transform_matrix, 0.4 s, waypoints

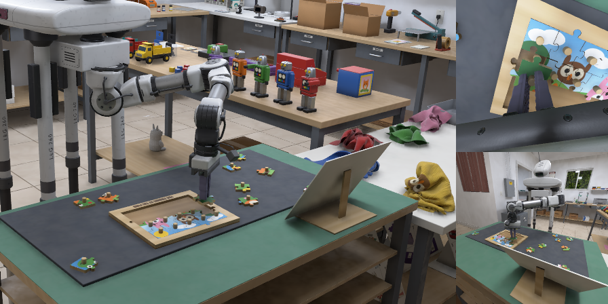R 727 -75 70, 0 -1 -100, 37 -93 1, 10. Base. Camera 1732 -1289 750, -57 75 -33, 78 62 5
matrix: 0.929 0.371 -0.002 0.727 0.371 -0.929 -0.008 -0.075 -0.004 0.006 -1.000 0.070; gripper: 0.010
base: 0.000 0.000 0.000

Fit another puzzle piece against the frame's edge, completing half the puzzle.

matrix: 0.929 0.370 0.001 0.731 0.370 -0.929 -0.006 -0.071 -0.001 0.006 -1.000 0.050; gripper: 0.000
base: -0.001 0.000 0.000
